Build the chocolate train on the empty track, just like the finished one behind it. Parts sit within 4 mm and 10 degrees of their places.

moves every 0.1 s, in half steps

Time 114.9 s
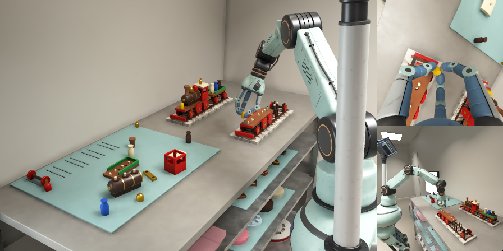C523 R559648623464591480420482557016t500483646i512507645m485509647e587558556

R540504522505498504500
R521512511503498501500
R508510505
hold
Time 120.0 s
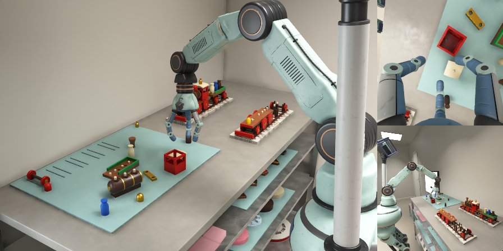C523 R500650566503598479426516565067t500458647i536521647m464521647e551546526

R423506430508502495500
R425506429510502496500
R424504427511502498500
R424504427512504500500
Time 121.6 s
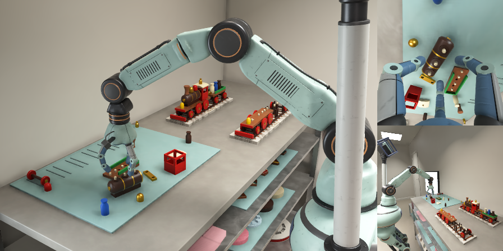C523 R454655523499600501432499573067t500458647i536521647m464521647e529555502

hold
hold
R502512499
R502526499
R502538499
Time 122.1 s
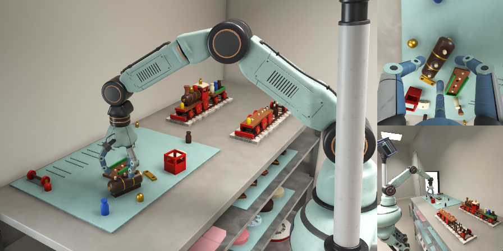C523 R454658523500600501432499573067t500458647i536521647m464521647e529556502

R500546500t500506500i495497500m505497500
R500540500t500512500i489494500m511494500
R500528500t500512500
R500514500t500505500i490494500m510495500
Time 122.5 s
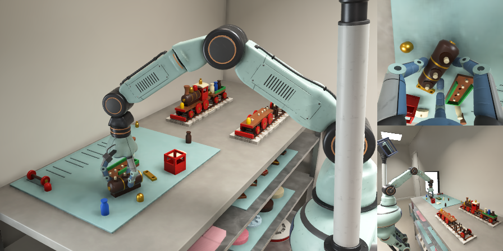C523 R454666523500600501432499573053t500465647i529518647m471518647e527560503

Rt500504498i498497498m502497498
Rt500507497i495495497m505494497
Rt500510497i493493496m507493496
Rt500510497
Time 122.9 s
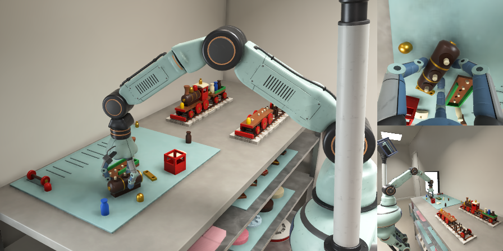C523 R454667523500600501432499573049t500464647i526518646m475518646e526560503

Rt500512497i492493497m508493497
hold
hold
hold
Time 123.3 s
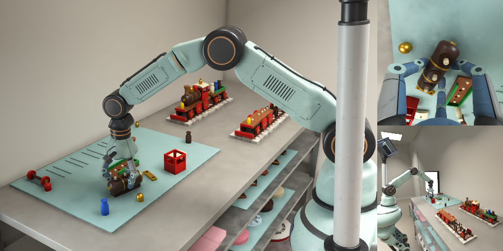C523 R454667523499600501432499573045t500465647i523517645m478517645e526560503

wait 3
R501498502
hold
R500498500
hold
R500496500
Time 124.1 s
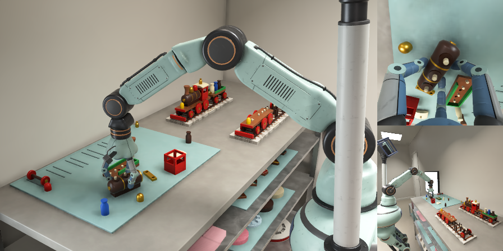C523 R454667523499600501432499573045t500465647i523517645m478517645e526560503

R500484500
R503468501
R509448506501500497500
R517434516
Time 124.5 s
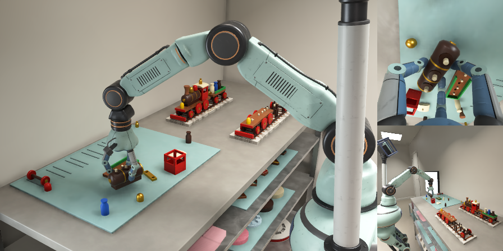C523 R455658524500600501432499573045t500465647i523517645m478517645e528557503

R533430534498498497500
R553442552496496493500
R566464568496494490500
R571482573496494490500
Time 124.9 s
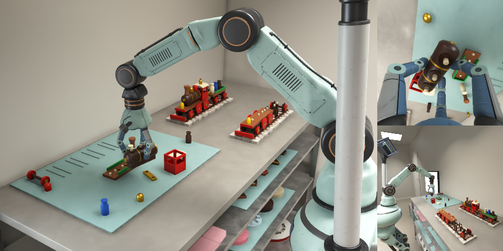C523 R467648536505600499429504571045t500465647i523517645m478517645e536549507

R571492573495496492500
R571494573495496492500
R575494576495496492500
R573494575496496493500
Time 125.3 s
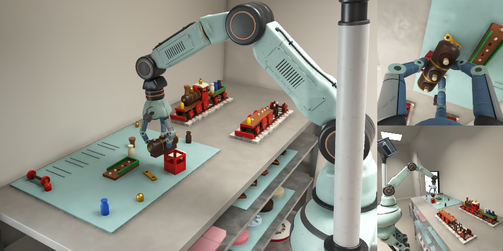C523 R484647553511599495428511568045t500465647i522517645m478517645e543547514

R573494575495498496500
R573492575495498496500
R573492575495498496500
R573494575496498498500
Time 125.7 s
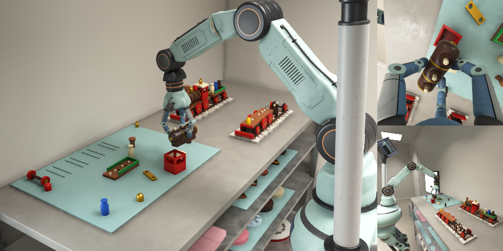C523 R500646569513599491427516566045t500465647i522517645m478518645e549546522

R575494576496500498500
R574492574497500499500
R573492575497498502500
R573492575
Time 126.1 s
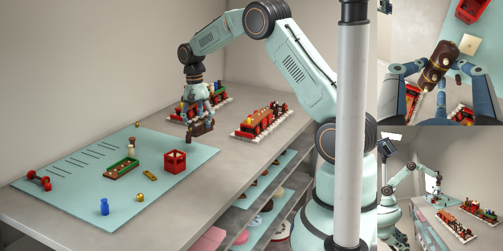C523 R516644586512599488426517565045t500465647i522517645m478518645e556546530

R575492576498498501500
R574494574498498501500
R575494576499498503500
R573492575500496504500
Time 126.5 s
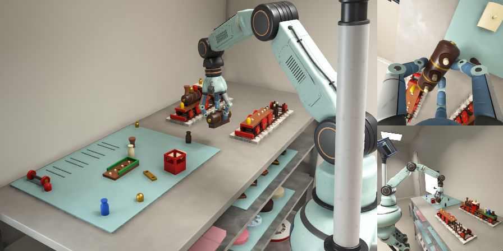C523 R533643603511599487425516564045t500465647i522517645m478518645e563549538

R573492575502496503500
R573492572504496502500
R574492574505494504500
R573492572505494504500
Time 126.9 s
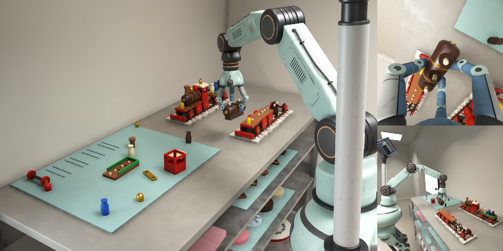C523 R549642619508599490422512561045t500465647i522517645m478518645e571553546

R574492574505494504500
R574492574508492505500
R573494572508492505500
R567496567509492504500
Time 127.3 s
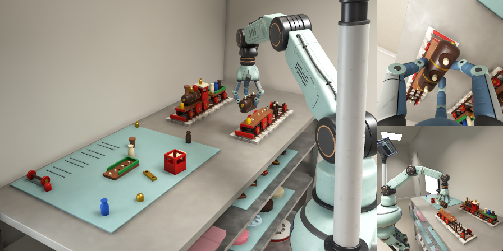C523 R565640635505600494418507557045t500465647i522517645m478517645e579559555

R554510556508492502500
R541522543506494501500
R522530524
R510528508503500501500
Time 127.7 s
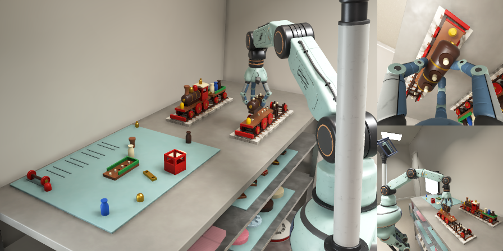C523 R573646643504600498416504554045t500465647i522517645m478517645e584566560

R502518499
R499504498
hold
hold
hold
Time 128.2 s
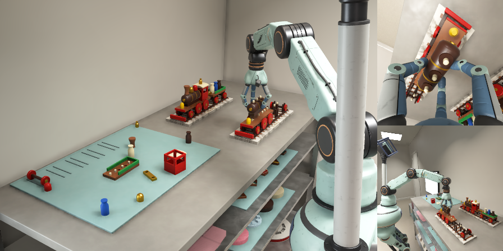C523 R573647643503600498416504554045t500465647i522517645m478517645e584566560

R499506498
R501514497499498498500
R501518497
R499518498
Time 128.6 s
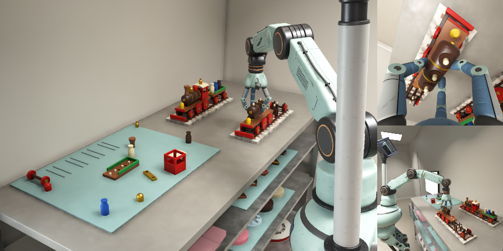C523 R573651643504600498416505554045t500465647i522517645m478517645e583567560

R499516498
R500512500
R500506500
hold
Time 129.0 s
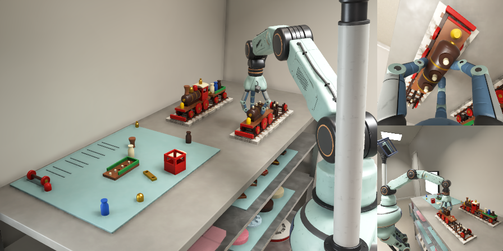C523 R573653643504600498416504554045t500465647i522517645m478517645e583568561

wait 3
R500500500t500510497i497494498m503494498
Rt500504499i503498500m497498500
Rt500497499i510502501m490502501
Rt500495500i512503502m488503502
Rt500495500i513503502m487503502
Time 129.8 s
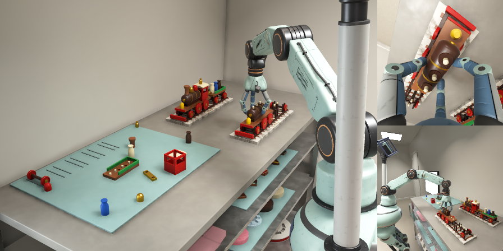C523 R573653643504600498416505554059t500461646i532519646m469519646e583568561

Rt500496500i507502501m492502501
Rt500499500i502501500m497500500
hold
Ri499500500
Rm501500500
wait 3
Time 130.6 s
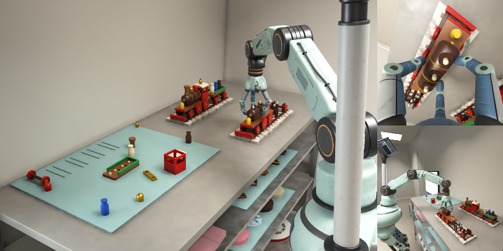C523 R573653643504600498416505554065t500459647i535521647m465520647e583568561

R500486500
R498470497t500506500i495497500m506497500
R489456486499502498500t500512500i489494500m511494500
R477450470496502498500t500512500i489493500m511494500
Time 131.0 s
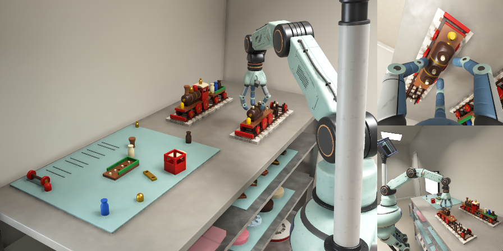C523 R571646640505600497416505554050t500467647i529517647m471517647e583565559

R458466448493504497500t500512500i489493500m511493500
R445486431491504496500t500502500i497498499m503498499
R437500421491504496500t500505498i493496497m507496497
R435504418492504495500t500501499i498499499m502499499
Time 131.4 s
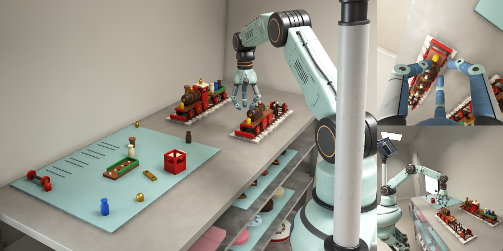C523 R559643625507599492418511556033t500475646i521512645m479512645e577556551

R434506416492502495500t500505499i494497499m506497499
R435506418495502496500t500506499i492496498m508495498
R434506416495500496500t500508498i491495496m509495496
R433504415495500496500t500498501i501501501m498501501
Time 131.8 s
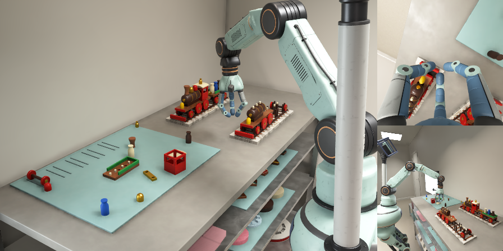C523 R544644606511599489419515556016t500482644i513508643m487507643e570548542

R434504416497500495500t500500501i500499501m500500501
R437504417498498497500t500497502i504502503m496502503
R437506417499496498500t500503499i497498499m503498499
R434506416499496498500t500499501i503502502m497502502
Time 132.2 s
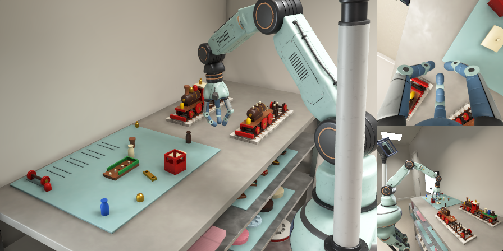C523 R530646588514598488418518555020t500480645i515508645m485508645e563543532

R434504416501496497500i503502501m497502501
R434504416502496499500
R434504416501494502500
R436506415501494502500
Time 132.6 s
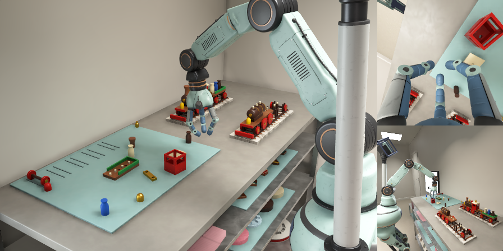C523 R516647569515598491416517552026t500479647i518511646m482511646e558540523

R436506415503494501500
R436504415504494502500
R436504415502494503500
R437504417503494505500
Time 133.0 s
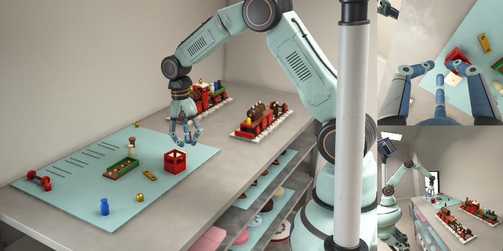C523 R501648551514599494414515548027t500479647i518511646m482511646e553538514

R437504417503494505500
R437504417503494505500
R437506417504494507500
R436504415504496510500
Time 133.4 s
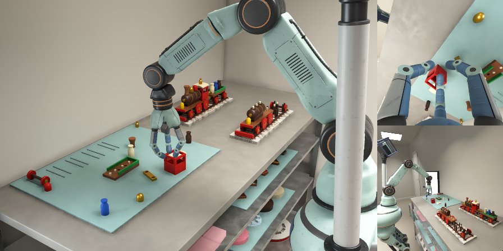C523 R487649532509600498411509545027t500479647i518511646m482511646e548538506

R437504417502496511500
R437506417501496509500
R440514422501498509500
R443526427502498511500
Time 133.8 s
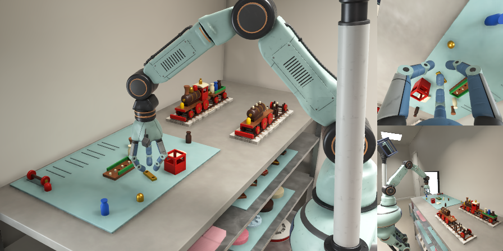C523 R473651514503600500410502543027t500479647i518511646m482511646e543540498

R457546446
R474560466500500504500
R487552487500500504500
R498536497
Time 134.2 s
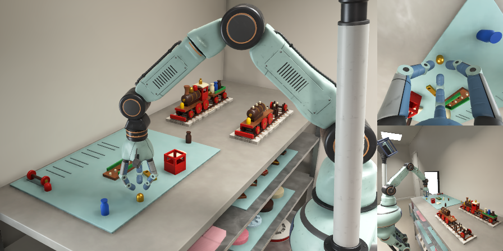C523 R468662508500600501410499543027t500479647i518511646m482511646e536546496

R502520499
hold
hold
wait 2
R500508500
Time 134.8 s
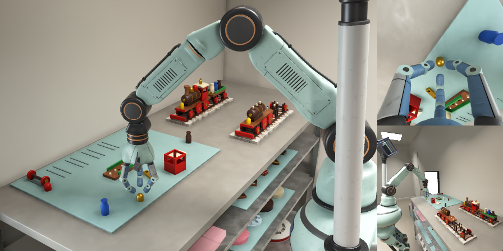C523 R468664508499600501409499542027t500479647i518511646m482511646e535547496

R500518500
R500526500
R500528500t500505500i496498500m504498500
R500524500
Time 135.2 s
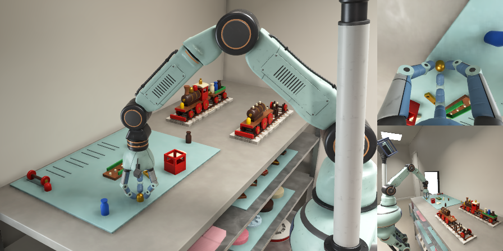C523 R468670508499600501409499542023t500481647i517510646m483510646e533549496

R500520500t500505500i496498500m504498500
R500510500t500505500i496497500m504497500
R500504500t500501499i499499499m501499499
Rt500503498i496498498m504498498
hold
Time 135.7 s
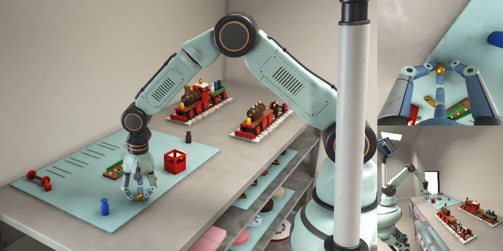C523 R468671508499600501409499542018t500484646i515509646m485509646e532551497

hold
hold
R500486500
R501470502
R507448507499500498500
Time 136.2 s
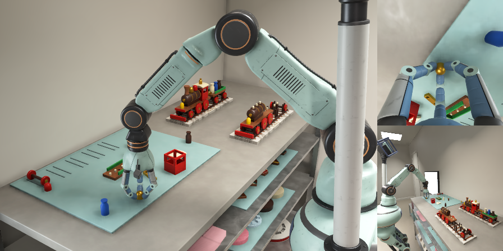C523 R468668508499600501409499542018t500484646i515509646m485509646e533549496

R515434517
R528432537498500497500
R543440558497502492500
R554462572496502490500
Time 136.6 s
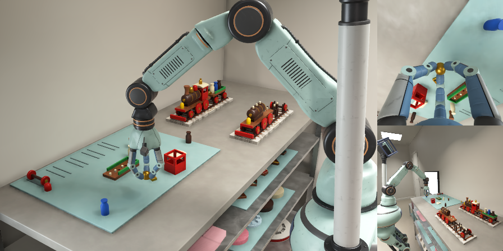C523 R474654516502600500410502543018t500484646i515509646m485509646e541541499

R561480580496502490500
R565488582497504492500
R565488582497506492500
R562490581497506492500
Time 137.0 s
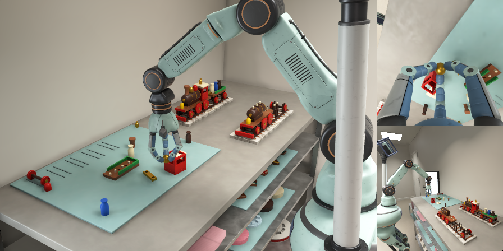C523 R488651533508600497411509545018t500484646i515509646m485509646e548538506

R563490583497506492500
R565490582497506495500
R565490582497506495500
R564490580498506497500
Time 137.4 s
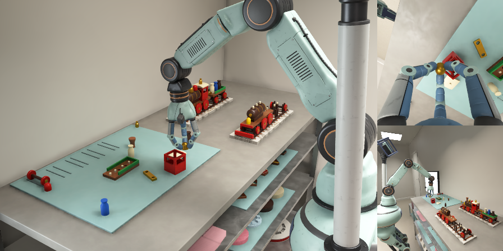C523 R503648552512599493414514549018t500484646i515509646m485509646e553538514

R564490580496506498500
R563488583497506499500
R564488585497506499500
R565490582497506499500
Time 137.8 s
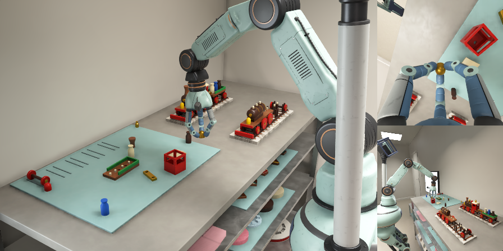C523 R517646570512599490416515553018t500484646i515509646m485509646e559538522

R564490580500506500500
R565490582501506502500
R565488582
R565488582501502502500
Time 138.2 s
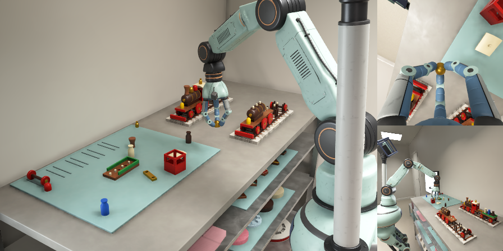C523 R532643588510599488418515556018t500484646i515509646m485509646e565541530

R564490580502504503500
R564488580502502503500
R566488579502500503500
R565490582505500504500
